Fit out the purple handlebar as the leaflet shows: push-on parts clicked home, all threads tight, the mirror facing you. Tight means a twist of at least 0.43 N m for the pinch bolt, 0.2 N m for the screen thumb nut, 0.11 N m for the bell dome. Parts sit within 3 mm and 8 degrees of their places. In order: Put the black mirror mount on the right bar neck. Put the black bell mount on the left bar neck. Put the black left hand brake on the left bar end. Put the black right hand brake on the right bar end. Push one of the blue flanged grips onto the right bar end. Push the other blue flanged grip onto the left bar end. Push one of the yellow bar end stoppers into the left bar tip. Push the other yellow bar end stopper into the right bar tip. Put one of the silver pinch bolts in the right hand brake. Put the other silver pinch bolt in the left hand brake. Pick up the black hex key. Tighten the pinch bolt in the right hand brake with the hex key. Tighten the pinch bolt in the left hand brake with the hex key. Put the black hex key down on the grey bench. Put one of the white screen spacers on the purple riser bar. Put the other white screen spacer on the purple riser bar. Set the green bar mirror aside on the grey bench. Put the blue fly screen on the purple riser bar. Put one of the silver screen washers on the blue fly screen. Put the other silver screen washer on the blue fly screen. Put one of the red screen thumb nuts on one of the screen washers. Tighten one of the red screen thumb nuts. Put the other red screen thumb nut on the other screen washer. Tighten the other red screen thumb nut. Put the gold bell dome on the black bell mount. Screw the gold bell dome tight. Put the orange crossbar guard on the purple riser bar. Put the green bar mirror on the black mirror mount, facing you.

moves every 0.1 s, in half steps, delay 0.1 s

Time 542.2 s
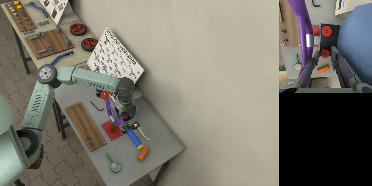C551 R520774431510599507577488562034e427728445

R500500500500500500489
hold
hold
R500500500
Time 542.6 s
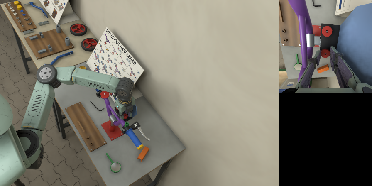C551 R520774430509599506577489562026e427728445

R500500500500508500500
R500500500503546503500
R502500501509588505500
R502500501510610506500e509530511
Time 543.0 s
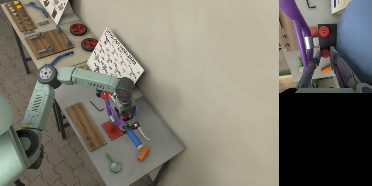C551 R520774430510599506589489543026e427729445

R502500501510614506500
R502500501510612506500
R500500500513614506500
R500500500512614508500
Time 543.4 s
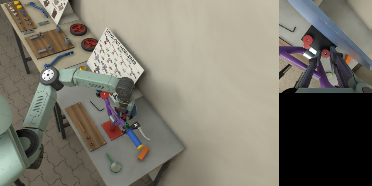C551 R520774431509599506596493473026e428735447

R501500498512614508500e503502500
R501502498509612508500e498496499
R500500500510610506500
R500500500510614506500
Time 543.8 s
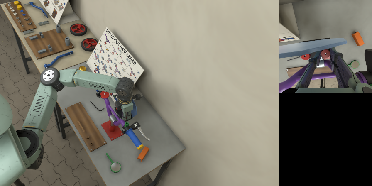C551 R520774431509599506535502406026e429736447

R501500498512612508500e500490497
R501500498512612508500
R500500500512612508500
R500500500510612506500e503510503
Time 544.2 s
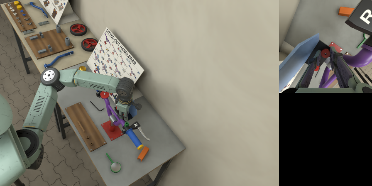C551 R520774431509599506464509407026e429736447

R500500500510612506500e497488497
R500500500512614508500
R500500500512612508500
R500500500512614508500e500500500
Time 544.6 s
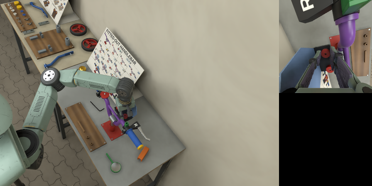C551 R520774431509599507404510475026e429736447

R500500500510612506500e495486496
R500500500509610508500
R500500500511614509500
R500500500512614508500e500500500
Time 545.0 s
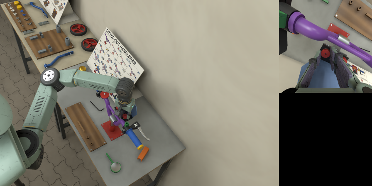C551 R520774431509599506416504554026e429737447

R500500500512614508500e494488498
R500500500512610508500
R500500500510606506500
R500500500507568504500
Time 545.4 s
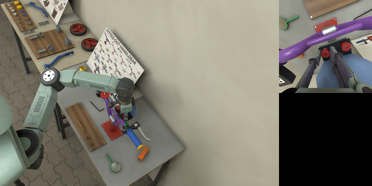C551 R520775430509599507483495598026e429737447

hold
hold
hold
R502500501500500500508
hold
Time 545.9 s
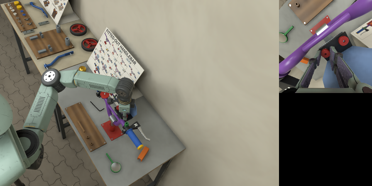C551 R520775430510599507503493600026e430739448

hold
hold
R498500499498476499500
R498500499494432495500
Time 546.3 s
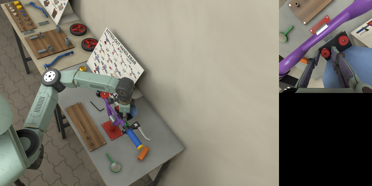C551 R520775431510599506503493600034e430739448

R500498500491400492500
R500498500490390494500
R500500500490388494500
R500500500490388494500
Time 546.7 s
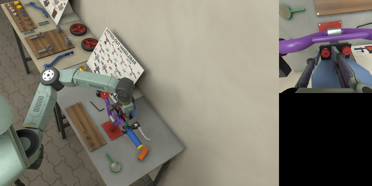C551 R520774430509599507443500582034e429735447

R500500500488388492500
R499500502488386492500
R500500500491390492500
R500500500491390492500e498488496
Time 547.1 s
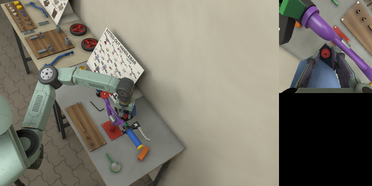C551 R520774430509599507401508513034e427730445

R500500500488386492500e500498500
R500500500488386492500
R500500500490388494500e500500500
R500500500491386492500e502506501
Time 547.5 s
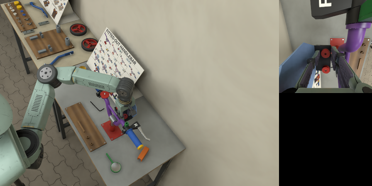C551 R520775431509599506424511436034e427727444

R502500501491388492500
R500500500488388492500e500500500
R500498500488386492500e500506503
R500502500490390494500
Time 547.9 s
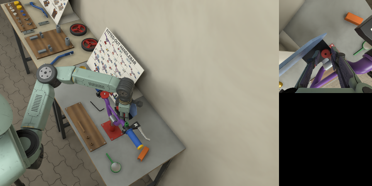C551 R520774430509599506498507400034e427727444

R500500500490390494500e502504501
R500498500491388492500e499504502
R500500500489386491500e499504502
R500500500490390494500e500506503
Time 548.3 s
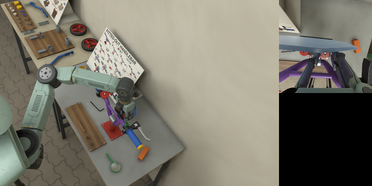C551 R520774431509599506572497431034e427728445

R500500500490390494500
R500500500490386494500e498496499
R500500500490388494500e500508503
R500502500488388492500
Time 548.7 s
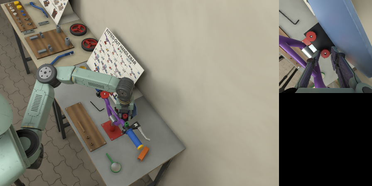C551 R520774431509599506599490507034e427727444

R500500500492410493500
R500498500497458497500
R500500500498488499500
hold
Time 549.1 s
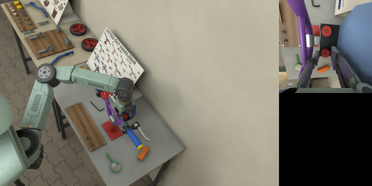C551 R520774430510599507578488562034e426726444

hold
R498500499500502500489
R500500500
hold
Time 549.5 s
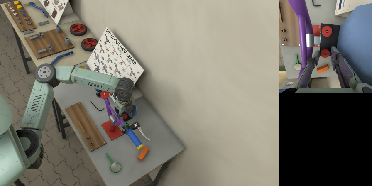C551 R520774431510599506577488562033e426726444

hold
R502500501503524503500
R502500501507568504500
R502500501509600505500e508532512
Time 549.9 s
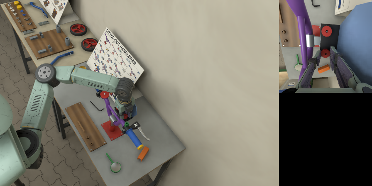C551 R520775430509599506581489557026e426726444

R502500501510612506500
R502500501510614506500
R502500501512612508500
R501500498512612508500
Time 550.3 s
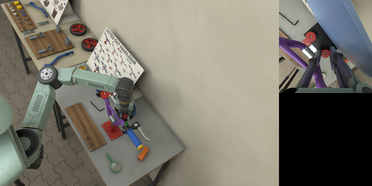C551 R520775431510599506598492482026e427732446

R501500498510614506500
R501500498510614506500e510528506
R501500498510612506500e506514502
R501500498512612508500e500492497
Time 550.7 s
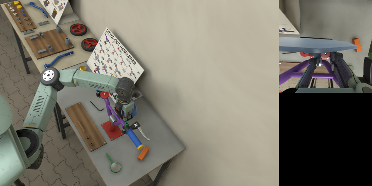C551 R520774431510599506553500415026e429737447

R500500500512612508500
R500500500512612508500
R500500500511614509500e501494498
R500500500512612508500e497488497
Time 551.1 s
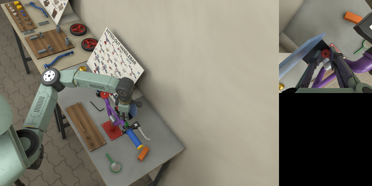C551 R520775431509599506473508404026e430738447

R500500500510610506500
R500500500510614506500
R500500500510612506500e497488497
R500500500512612508500
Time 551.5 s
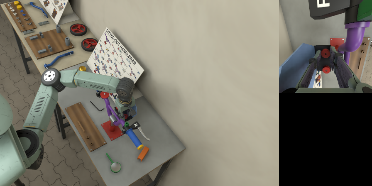C551 R520775431509599506411511456026e430738448

R500500500512612508500
R500500500512612508500e503512503
R500500500511612509500e497490497
R500500500512614508500e497488497
